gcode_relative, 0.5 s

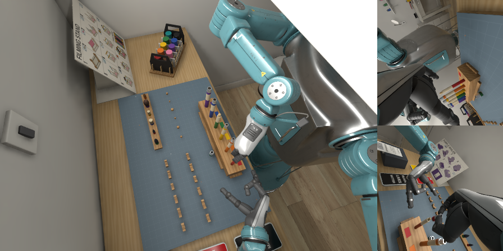R 380 158 185, 0 0 -100, 75 66 0, 0, tips 17 36 106, 19 56 108, 6 45 64. L 388 238 137, 35 -88 -31, 93 38 -1, 71, tips 15 12 123, 15 -105 124, 6 -43 74. Base. Camera 560 313 717, -5 -45 -89, -99 11 0

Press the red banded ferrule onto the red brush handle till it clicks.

T1 G91 G1 X0.9 Y4.4 Z-9.3 A2.7 B-3.3 C-0.1 S0.5
T2 G91 G1 X0.0 Y0.0 Z0.0 A0.0 B0.0 C0.0 S71.4
